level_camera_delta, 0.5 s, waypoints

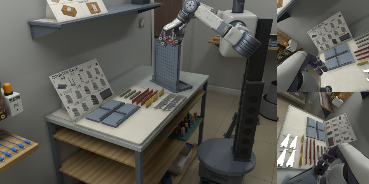R 269 421 1814, 0 100 0, -84 0 -54, 16, tips 14 31 124, 24 64 125, 6 60 125, -10 42 56, -22 41 51. L 163 334 1397, 0 100 0, 97 0 -25, 33, tips 15 -23 125, 24 -70 125, 6 -71 125, -10 -40 66, -21 -39 59. Base. Camera 791, -1 40 92, 100 2 0

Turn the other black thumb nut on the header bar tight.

R500500498500593501485t505520493i499490497m500491496r500500500l501499501 L500500499500500500501t500500500i500500501m500500500r499500500l501500500
